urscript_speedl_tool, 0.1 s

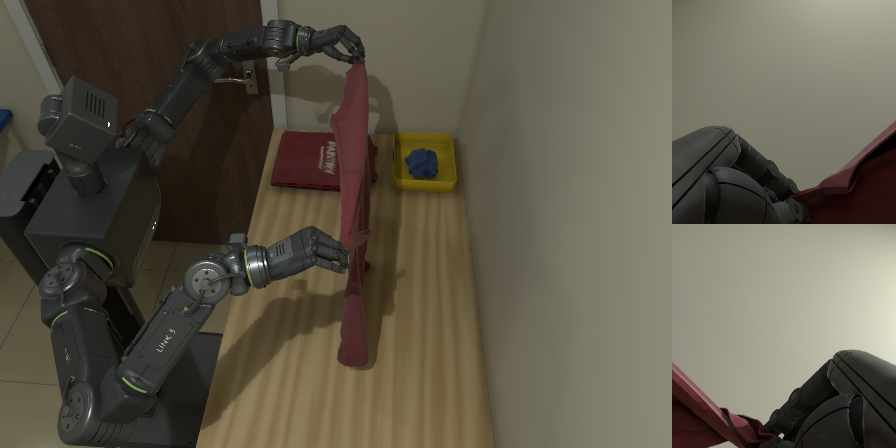R 12 643 493, 85 50 16, 49 -87 9, 0, tips 14 29 103, 18 40 105, 3 36 104, -11 38 102, -23 39 92. L 55 643 1036, 82 50 -30, -47 87 17, 0, tips 17 -37 104, 19 -47 107, 4 -39 104, -10 -38 102, -23 -40 92. Base. Camera 1265, 0 76 65, 100 -1 0

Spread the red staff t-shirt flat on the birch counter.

speedl(in_tool([0.021, 0.005, 0.005, 0.00, 0.00, 0.00]), a=5) # right
rq_move(255) # right
set_thumb([0.000, 0.000, 0.000]) # right
set_index([0.000, 0.000, 0.000]) # right
set_middle([0.000, 0.000, 0.000]) # right
set_ring([0.000, 0.000, 0.000]) # right
set_little([0.000, 0.000, 0.000]) # right
speedl(in_tool([0.020, -0.004, 0.006, 0.00, 0.00, 0.00]), a=5) # left
rq_move(255) # left
set_thumb([0.000, 0.000, 0.000]) # left
set_index([0.000, 0.000, 0.000]) # left
set_middle([0.000, 0.000, 0.000]) # left
set_ring([0.000, 0.000, 0.000]) # left
set_little([0.000, 0.000, 0.000]) # left
set_base([0.000, 0.000, 0.00])
